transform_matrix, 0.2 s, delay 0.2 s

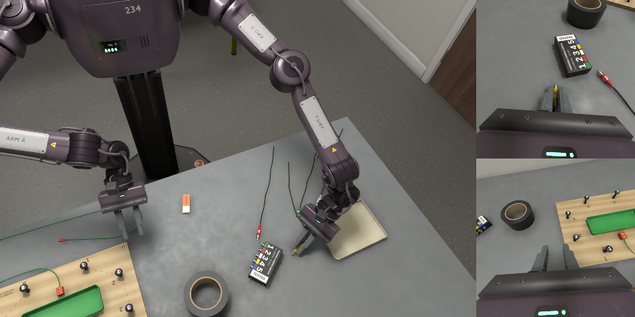R 512 -97 118, 71 0 -71, 0 -100 0, 28. L 643 329 16, 31 -63 -72, -90 -44 0, 10. Camera 941 23 1013, -53 19 -83, 30 95 3
right matrix: 0.707 0.004 0.707 0.512 0.004 -1.000 0.002 -0.097 0.707 0.001 -0.707 0.118; gripper: 0.028
left matrix: 0.314 -0.899 0.305 0.643 -0.644 -0.438 -0.627 0.329 0.698 0.000 -0.716 0.016; gripper: 0.010

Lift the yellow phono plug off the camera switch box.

left matrix: 0.318 -0.897 0.306 0.641 -0.643 -0.442 -0.626 0.321 0.697 0.002 -0.717 0.042; gripper: 0.000
